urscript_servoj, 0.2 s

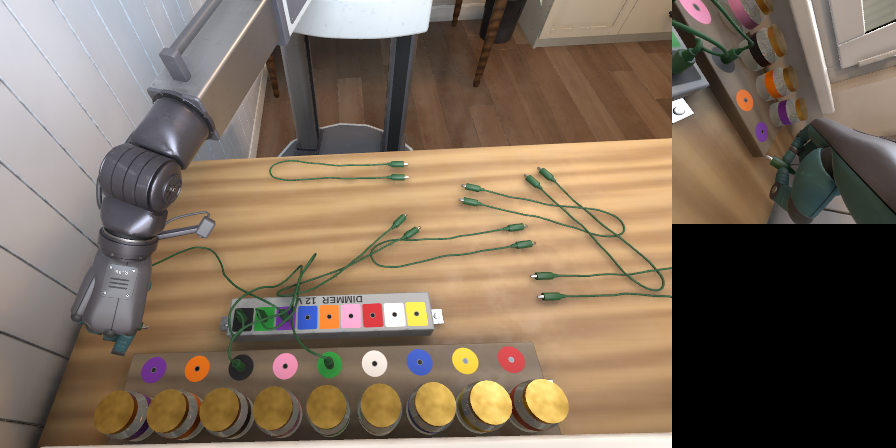R joints 12 84 195 -13 -39 -26, 832 -202 75, 9 -49 -87, 98 18 1, 0, tips 18 36 104, 19 57 103, 7 32 69, -8 29 64, -17 31 56. Torso joints 609. Base. Camera 964 145 582, -55 -11 -83, -13 99 -5
servoj([0.2076, 1.4622, 0.195, -0.2184, -0.6752, -0.4505])
rq_move(255)
set_thumb([0.018, 0.036, 0.104])
set_index([0.019, 0.057, 0.103])
set_middle([0.007, 0.032, 0.069])
set_ring([-0.008, 0.029, 0.064])
set_little([-0.017, 0.031, 0.056])
set_torso([0.609])
set_base([0.000, 0.000, 0.0000])

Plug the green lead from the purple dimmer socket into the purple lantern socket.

servoj([0.2243, 1.4573, 0.192, -0.0517, -0.6187, -0.7353])
rq_move(254)
set_thumb([0.018, 0.048, 0.096])
set_index([0.022, 0.045, 0.095])
set_ring([-0.009, 0.029, 0.063])
set_little([-0.017, 0.031, 0.057])
set_base([0.000, 0.000, 0.0002])
